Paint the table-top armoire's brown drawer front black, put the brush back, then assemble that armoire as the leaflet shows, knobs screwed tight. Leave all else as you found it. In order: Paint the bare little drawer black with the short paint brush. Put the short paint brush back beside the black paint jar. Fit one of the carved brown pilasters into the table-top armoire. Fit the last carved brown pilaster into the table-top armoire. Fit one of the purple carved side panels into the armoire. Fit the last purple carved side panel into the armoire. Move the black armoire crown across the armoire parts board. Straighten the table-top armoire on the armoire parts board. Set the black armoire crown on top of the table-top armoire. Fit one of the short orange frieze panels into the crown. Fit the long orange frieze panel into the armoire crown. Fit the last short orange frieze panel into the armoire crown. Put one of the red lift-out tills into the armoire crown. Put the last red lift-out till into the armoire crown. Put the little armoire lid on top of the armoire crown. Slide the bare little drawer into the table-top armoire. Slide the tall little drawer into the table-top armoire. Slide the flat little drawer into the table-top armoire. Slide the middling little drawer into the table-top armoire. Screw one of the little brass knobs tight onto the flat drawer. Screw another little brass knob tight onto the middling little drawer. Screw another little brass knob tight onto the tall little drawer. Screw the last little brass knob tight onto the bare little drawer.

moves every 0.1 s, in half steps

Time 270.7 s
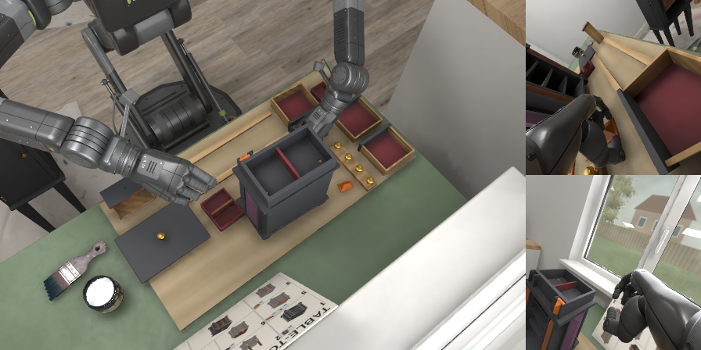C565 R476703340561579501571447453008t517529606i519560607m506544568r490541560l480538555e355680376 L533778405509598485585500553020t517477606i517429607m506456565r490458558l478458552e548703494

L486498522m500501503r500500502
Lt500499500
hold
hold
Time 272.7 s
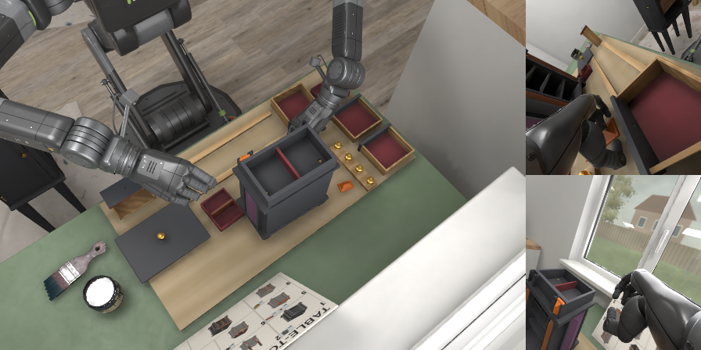C565 R476703340561579501571447453008t517529606i519560607m506544568r490541560l480538555e355680376 L532778407509598485585500553027t516483606i516423607m506457574r490460566l478460558e549701496

L513496482
L520496470
L525498461500498500500
L522500464
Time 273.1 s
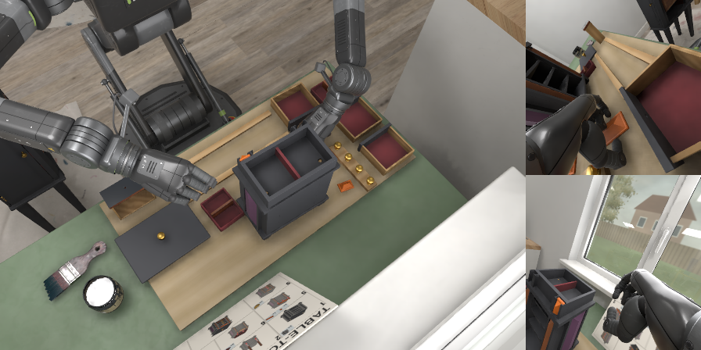C565 R476703340561579501571447453008t517529606i519560607m506544568r490541560l480538555e355680376 L535778401509599485584501554027t516483606i516423607m506457574r490460566l479461559e547703491

L517504475
L510506487
R499496504
hold
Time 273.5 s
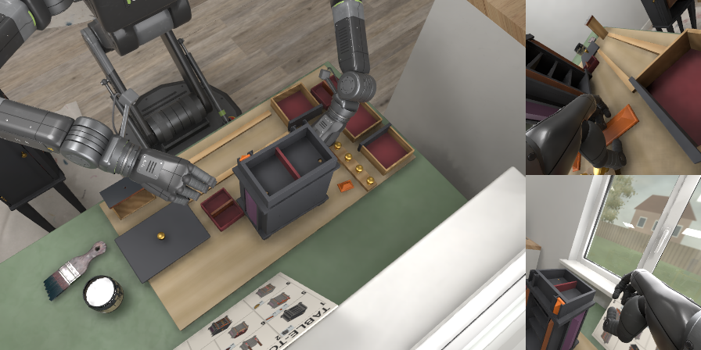C565 R475703340561579501570447453008t517529606i519560607m506544568r490541560l480538555e355680376 L537778397509599485584501554027t516483606i516424607m506457574r490460566l479461559e545705487

Li500499501
Lt499501500
Lt500498500i500502501
Lt500495500i500504501
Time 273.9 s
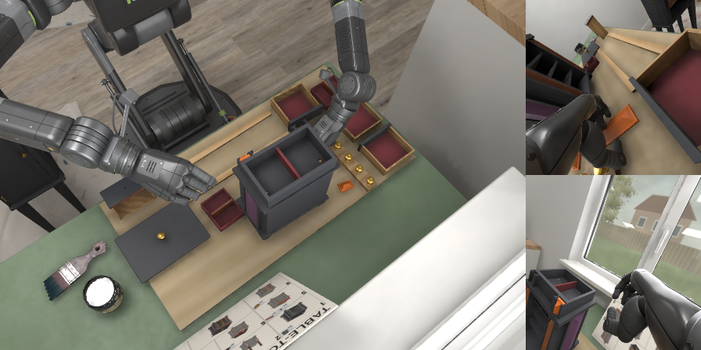C565 R475703340561579501570447453008t517529606i519560607m506544568r490541560l480538555e355680376 L537778397509599485584501554027t516483606i517424607m506457574r490460566l479461559e545705487

hold
Li500504501
Li500504501
Lt500499500i500504501
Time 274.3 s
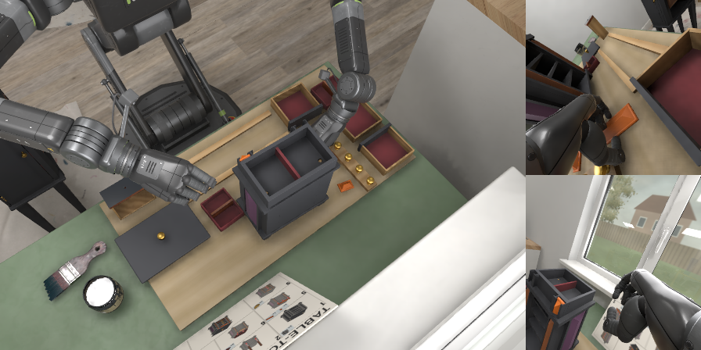C565 R475703340561579501570447453008t517529606i519560607m506544568r490541560l480538555e355680376 L537778397509598485584501554021t516478606i517427607m506457574r490460566l479461559e545705487

Lt500499500i500505501
Lt501497500i501505500
Lt501498500
Lt500500499i500501499
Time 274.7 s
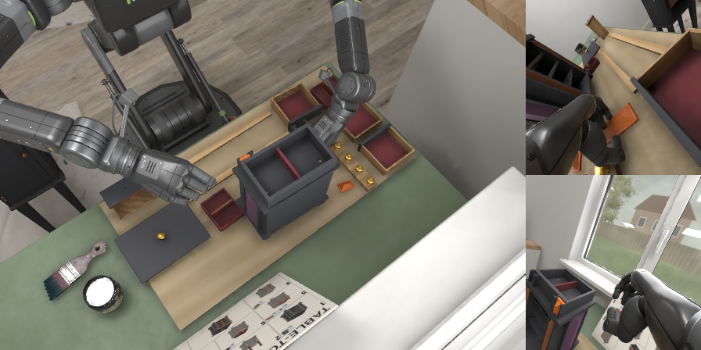C565 R475703340561579501570447453008t517529606i519560607m506544568r490541560l480538555e355680376 L537778397509598485584501554019t517477607i517429608m506457574r490460566l479461559e545705486

Lt500497499i500504499m500500498r500500498l500500498
Lm500500497r500500497
Lm500500497l500500497
Lm500500497r500500497
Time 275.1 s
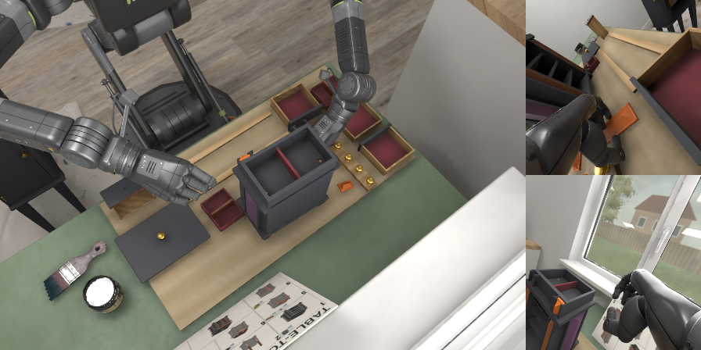C565 R475703340561579501570447453008t517529606i519560607m506544568r490541560l480538555e355680376 L537778397509598485584501554019t517477606i517429607m506457572r490460563l479461557e545705487

Lm500500497r500500497l501499498
Lm500500497l501499498
Lm500500497r499500497l500499498
hold
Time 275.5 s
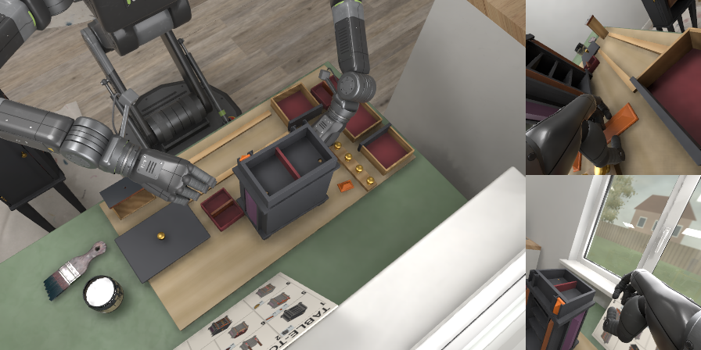C565 R475703340561579501570447453008t517529606i519560607m506544568r490541560l480538555e355680376 L537778397509598485584501554019t517476606i517429607m506457568r490460560l479460555e545705487

hold
L504494505i501505499m500499498r500499499l500500499
L504484505
L502476504
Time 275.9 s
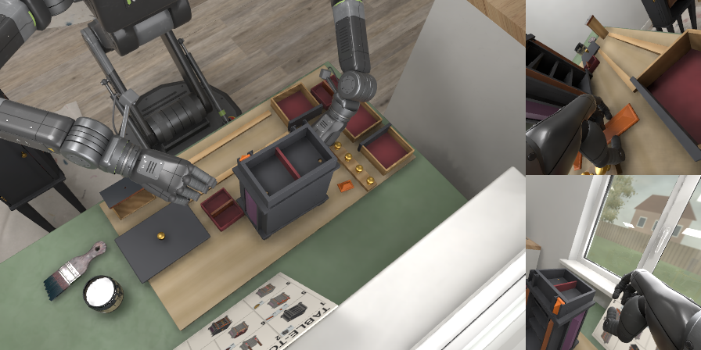C565 R476703340561579501571447453008t517529606i519560607m506544568r490541560l480538555e355680376 L538777397509599485584500554019t517477606i517430607m506456566r490459559l478459554e545705487

L499474502t500496499r500499499l501500499e502480504
L498482503t500497499i500503499
Lm500500501r500500501l501500500
Li500502500m500500502l500500501
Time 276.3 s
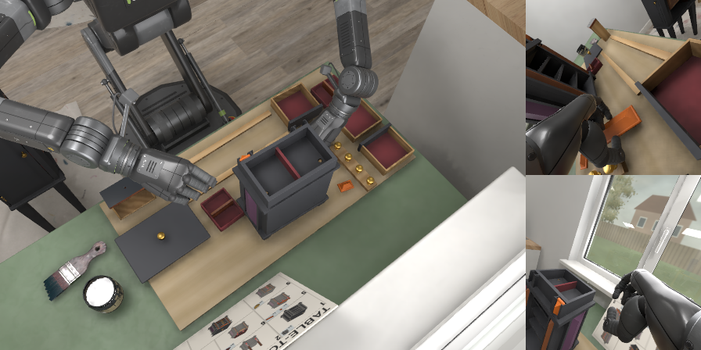C565 R475703340561579501571447453008t517529606i519560607m506544568r490541560l480538555e355680376 L538774397509598485584500554019t517477607i517430607m506456565r490458558l479459553e546702487

hold
hold
hold
L499484502
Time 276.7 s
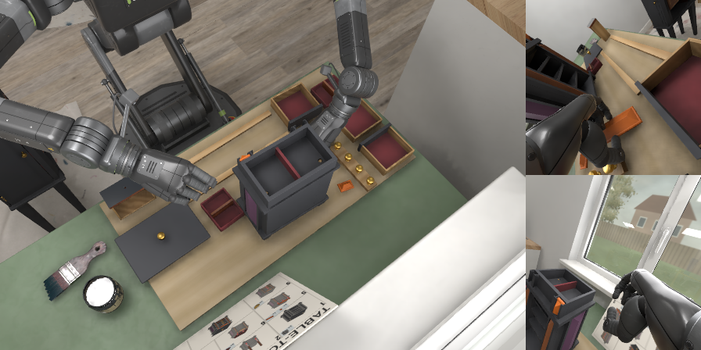C565 R476703340561579501571447453008t517529606i519560607m506544568r490541560l480538555e355680376 L538774397509598485584500554019t517477606i517429608m506456567r490459559l478459554e546702487

L499466502
L494448508499498502500
L485440516501498506500
L470444523503498510500e510470523
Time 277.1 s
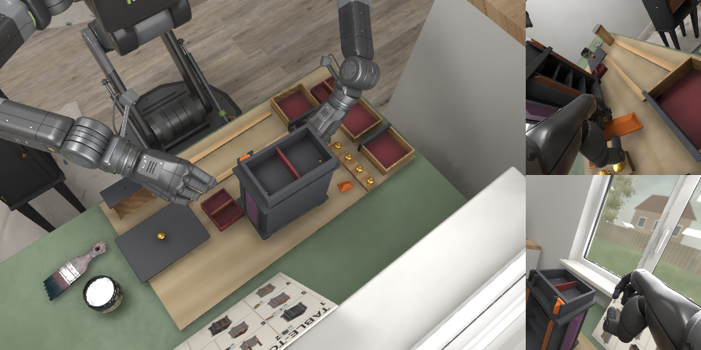C565 R476703340561579501571447453008t517529606i519560607m506544568r490541560l480538555e355680376 L536765399508599485584502555019t517477606i517429608m506456567r490459559l478459554e548697491

L458456526503498512500e509474524
L447474527504498515500e508486519
L439488524505500516500
L434498521508500513500
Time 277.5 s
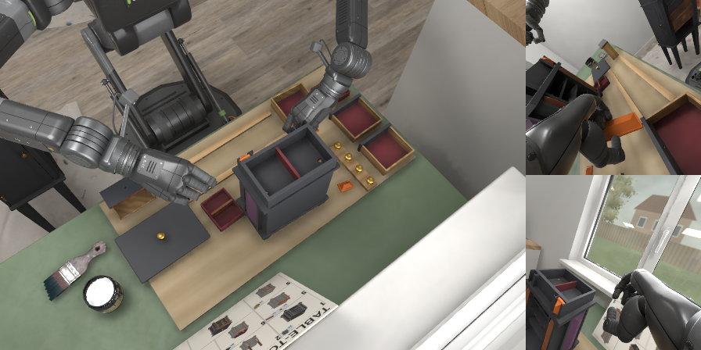C565 R475703340561579501571447453008t517529606i519560607m506544568r490541560l480538555e355680376 L526759404498599488583508556019t516477606i517429608m506456567r490459559l478459554e549694495

L432506514507500510500
L433516509507498508500
L431520505506500505500
L433524502506500502500e491500473
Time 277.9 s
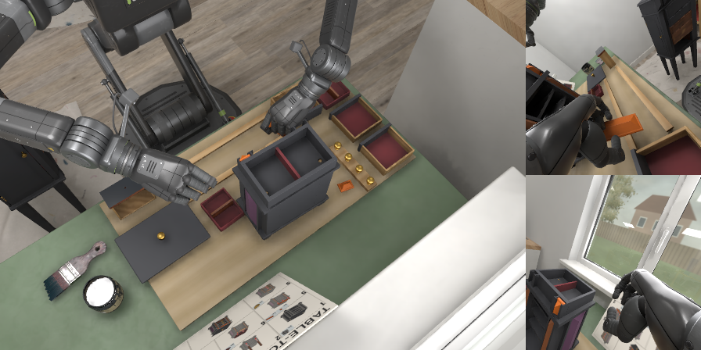C565 R476703340561579501571447453008t517529606i519560607m506544568r490541560l480538555e355680376 L511762406493600493582510557019t516477606i517429608m506456567r490459559l478459554e549695494

L436528499506500502500e489498469
L442532497506502499500
L450536497504502498500
L468534499
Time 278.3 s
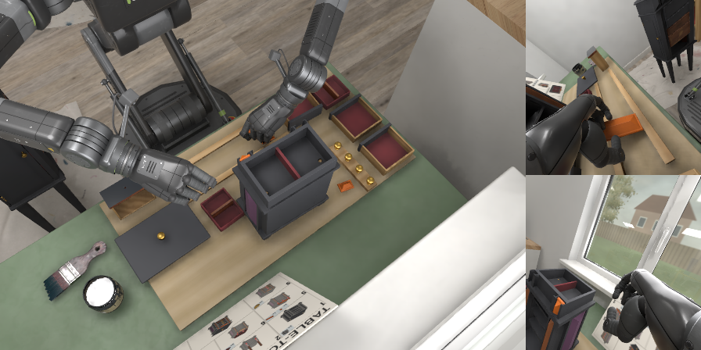C565 R475703340561579501570447453008t517529606i519560607m506544568r490541560l480538555e355680376 L499769406493600498582507556019t516477606i517429608m506456567r490459559l478459554e546695487

L486530502
L499524502500500500500
L500520503
L500512503
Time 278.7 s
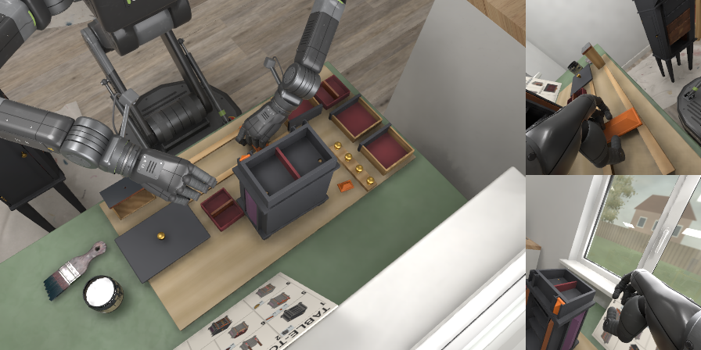C565 R476703340561579501571447453008t517529606i519560607m506544568r490541560l480538555e355680376 L497775405493600498582507556019t516477606i517429608m506456567r490459559l478459554e545699485

hold
Lt500499500i500504498m500501501r500500501l501501501
hold
hold
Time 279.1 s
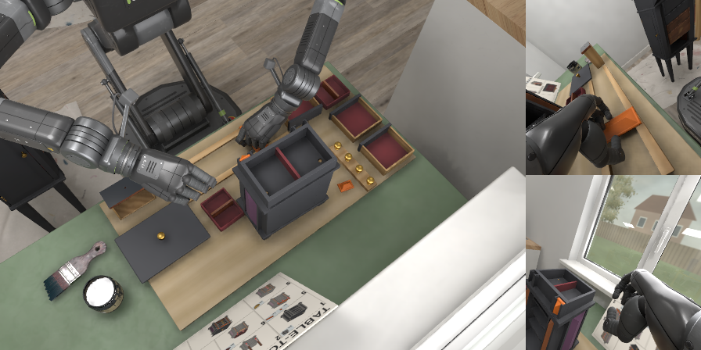C565 R475703340561579501570447453008t517529606i519560607m506544568r490541560l480538555e355680376 L497776405493600498582507556019t516477606i517429608m506456568r490459560l479460555e545699485

Li500502500
Lt500499500i500500501m500499499r500500499l500499499
Lt500501500i500499501
Lt500502500i500498500
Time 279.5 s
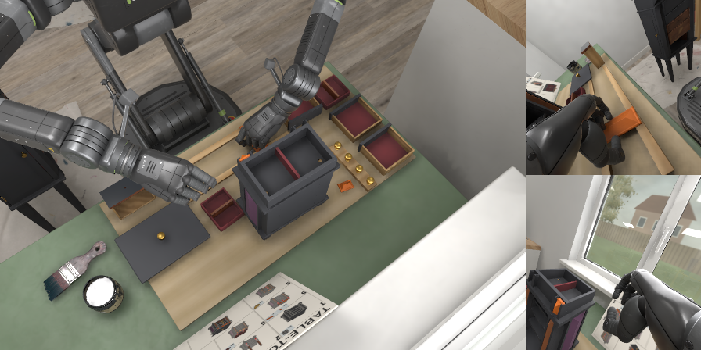C565 R475703340561579501570447453008t517529606i519560607m506544568r490541560l480538555e355680376 L497776405493600498582507556019t516477606i517429609m506456567r490459560l479459554e545699485

Lt500503500i500497500
Lt499507501i499493499m500501503r500500502l500500502
Lt499507502i499493501m500501505r500501504l500500503
Lm500501505r500501505
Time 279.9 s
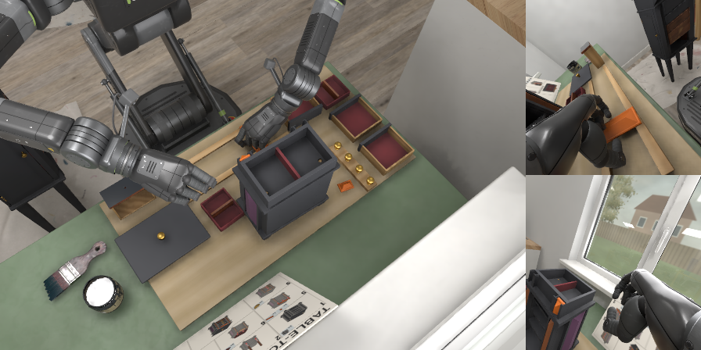C565 R475703340561579501570447453008t517529606i519560607m506544568r490541560l480538555e355680376 L497776405493600498582507556029t516483607i516423608m506456570r490459561l478459555e545699485

Lm500500504r500501504
Li500499500l500500502
Lr500500502
Lm500500501
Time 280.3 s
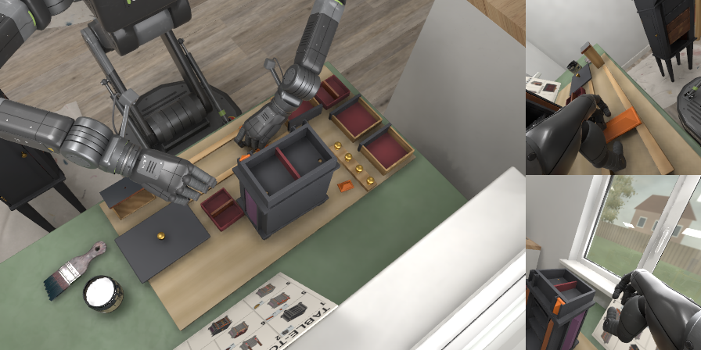C565 R475703340561579501570447453008t517529606i519560607m506544568r490541560l480538555e355680376 L497776405493600498582507556032t516485608i516421609m506457574r490460565l478459558e545699485

Ll501502502
hold
L499490502l500501501
L499476502
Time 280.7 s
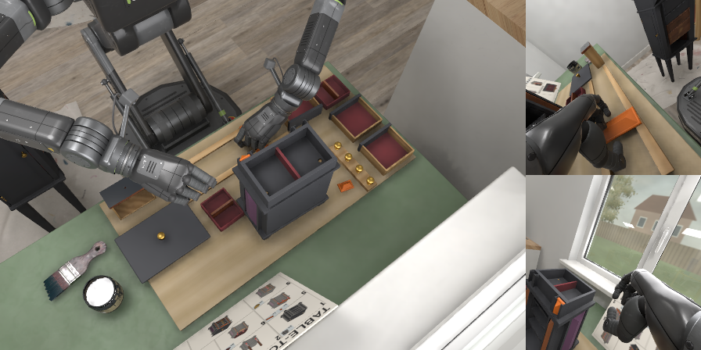C565 R475703340561579501570447453008t517529606i519560607m506544568r490541560l480538555e355680376 L497775405493600498582507556032t516485608i516420609m506457574r490460566l479461560e545699485

L500460503
L500448503e503466502
L502450501500496500500
L502464501503488500500
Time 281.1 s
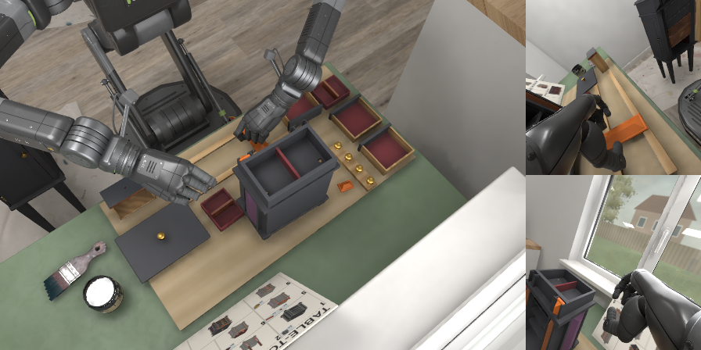C565 R475703340561579501570447453008t517529606i519560607m506544568r490541560l480538555e355680376 L497766405493600498582507557032t516485608i516420609m506457574r490460566l478461560e546693486

L503482502506476502500l501500500
L504488501509462502500
L509494502510450500500e496440499
L507496500508444499500e485420486
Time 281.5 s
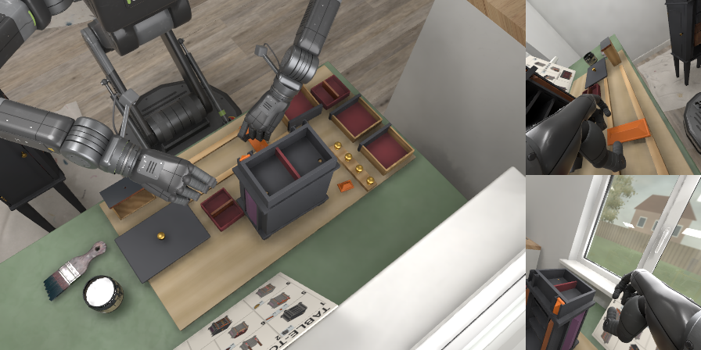C565 R476703340561579501571447453008t517529606i519560607m506544568r490541560l480538555e355680376 L498764405493600502565503576032t516485608i516420609m506457574r490460566l479461560e546684487

L506498502508450499500
Re500502500 L502498504506462499500e467424470
L500496503503472500500
L500496503503476500500
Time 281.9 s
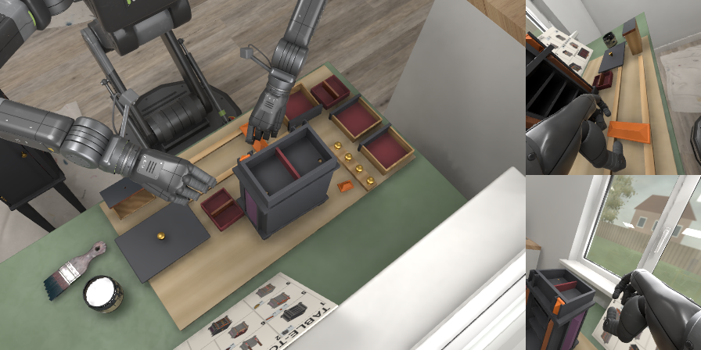C565 R475703340561579501570447453008t517529606i519560607m506544568r490541560l480538555e355680376 L499764406492600504540499592032t515485608i516420609m506457574r490460566l479461560e540668481

L503498502503476500500e450438460
L504498505503476500500e462456471
L502498504503480500500e484480491
L499498504503480500500e511512508
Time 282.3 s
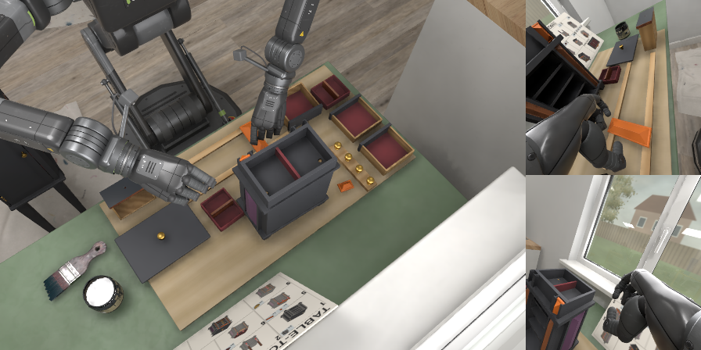C565 R475703340561579501570447453008t517529606i519560607m506544568r490541560l480538555e355680376 L500764406492600505525497597032t516485608i516420609m506457574r490460566l479461560e533659476

L500498503501480498500
L503498502498480499500
L503496502500482500500e527538521
L500496503501480498500
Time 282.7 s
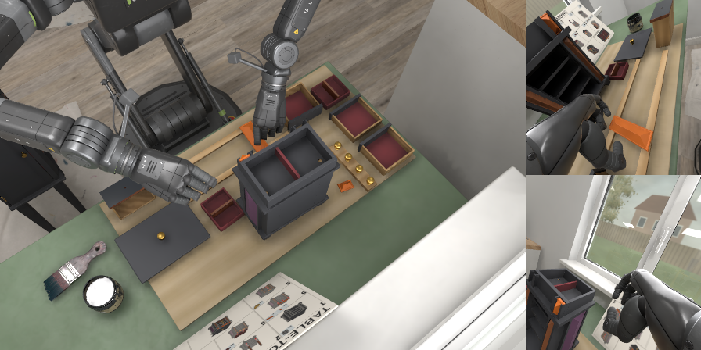C565 R476703340561579501571447453008t517529606i519560607m506544568r490541560l480538555e355680376 L500763406492600504511496599032t516485608i516420609m506457574r490460566l479461560e539666481

Re499500502 L498496506502466497500e525552517
L498496506501450496500
L500494507499442494500
L497492508499440492500
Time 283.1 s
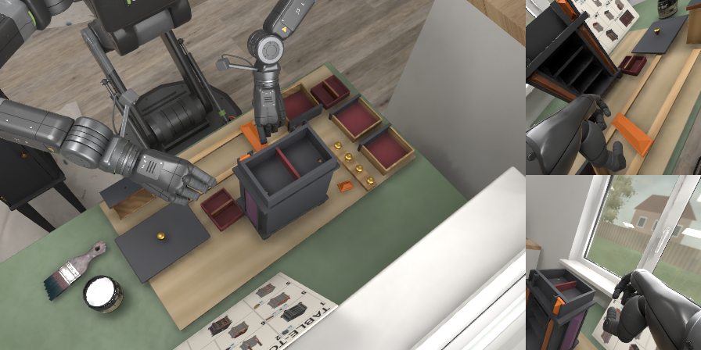C565 R476703340561579501570447453008t517529606i519560607m506544568r490541560l480538555e355680376 L500763407493600503479496598032t515485608i516420609m506457574r490460566l479461560e543675483

L494494508497446490500
L492496507497456490500
L492500507498468493500e483500470
L495502506498478496500
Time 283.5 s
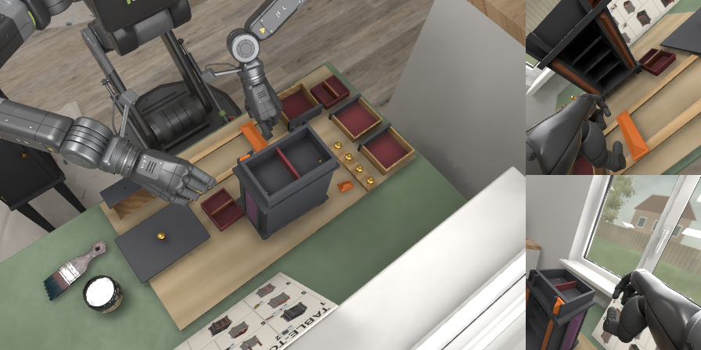C565 R475703340561579501570447453008t517529606i519560607m506544568r490541560l480538555e355680376 L499762408499600500448500586032t515485608i516420609m506457574r490460566l479461560e540677476

L498502506500488497500
hold
hold
hold
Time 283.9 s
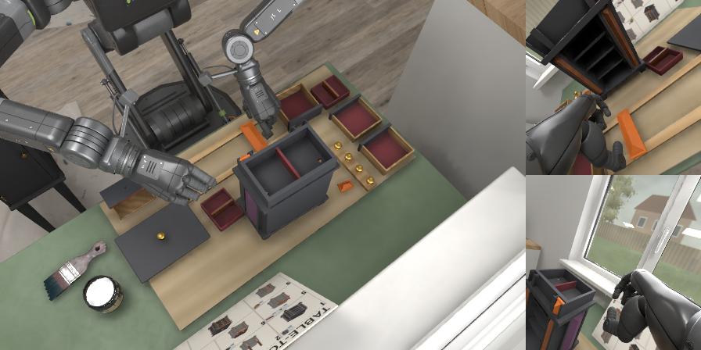C565 R475703340561579501570447453008t517529606i519560607m506544568r490541560l480538555e355680376 L499763408500600499444500583032t515485608i516420609m506457574r490460566l479461560e538678475

Lt500501501i499499502
Lt501504507i499494509
Lt502513514i499484515
Lt501521513i500480512
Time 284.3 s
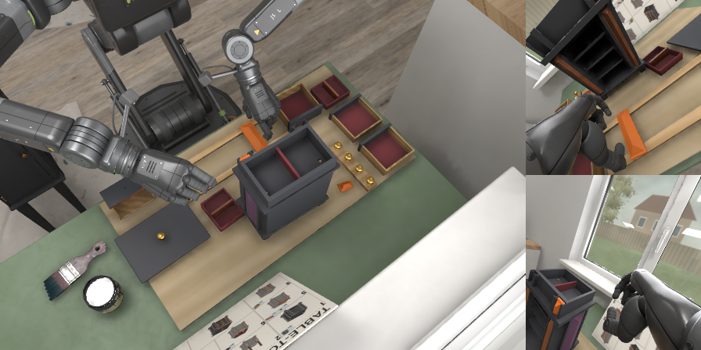C565 R475703340561579501570447453008t517529606i519560607m506544568r490541560l480538555e355680376 L499763408500600500444500583041t517490616i514413619m506457574r490460566l479461560e538678475

Lt497521508i501484506
Lt501514502
Lt499506500i500496499
Lt500502499i500498499
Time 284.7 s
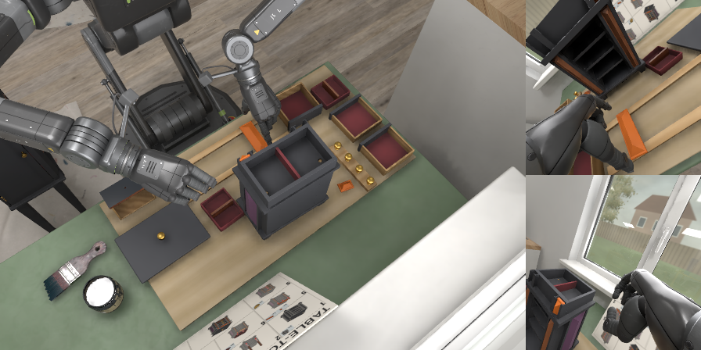C565 R475703340561579501570447453008t517529606i519560607m506544568r490541560l480538555e355680376 L499763408500600500444500583070t517511623i515396624m506457574r490460566l479461560e538678475

hold
hold
hold
Lt500501500
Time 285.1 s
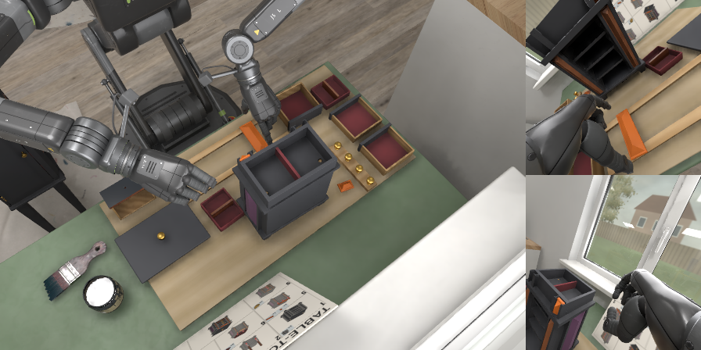C565 R475703340561579501570447453008t517529606i519560607m506544568r490541560l480538555e355680376 L499763408500600500444500583071t515512623i515395623m506457574r490460566l479461560e538678475

hold
hold
hold
hold
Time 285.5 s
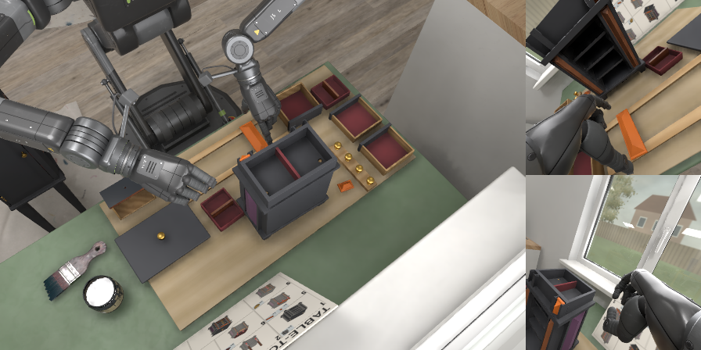C565 R475703340561579501570447453008t517529606i519560607m506544568r490541560l480538555e355680376 L499763408500600500444500583072t515513623i515395623m506457574r490460566l479461560e538678475

hold
L502518501500504500500
L503538500500510500500
L504540501
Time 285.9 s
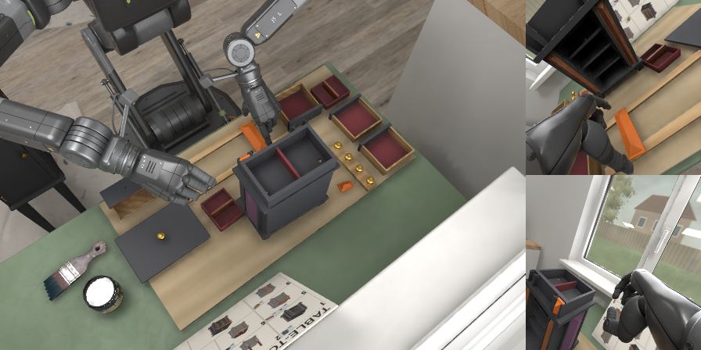C565 R475703340561579501570447453008t517529606i519560607m506544568r490541560l480538555e355680376 L499767408500600500447500585072t515512623i515395623m506457574r490460566l479461560e539680474

L503532502498504499500
L500526503
L499522502
L500512503
